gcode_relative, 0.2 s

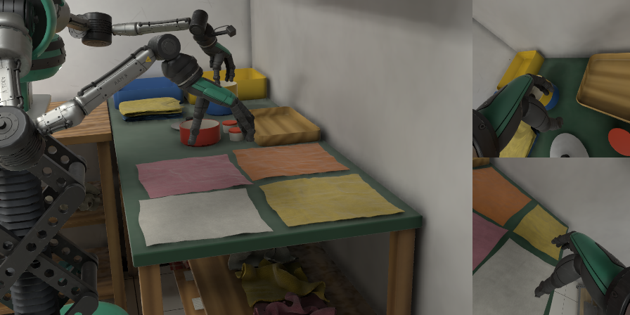R 441 -362 170, 0 0 -100, 100 0 0, 96, tips 15 -12 123, 21 106 124, 4 106 125, -13 107 122, -28 104 102. L 591 383 141, 1 -1 -100, -64 -77 0, 59, tips 15 -11 124, 24 -85 125, 6 -86 125, -10 -41 65, -21 -39 59. Base. Camera 227 -1599 533, 19 93 -31, 98 -21 -4

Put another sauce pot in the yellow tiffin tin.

T2 G91 G1 X-3.9 Y-34.8 Z-9.4 A-0.1 B0.4 C4.7 S65.3
T2 M100 (thumb) 0.0 1.2 0.0
T2 M100 (index) 0.0 -2.2 0.0
T2 M100 (little) -1.0 -0.1 -0.1
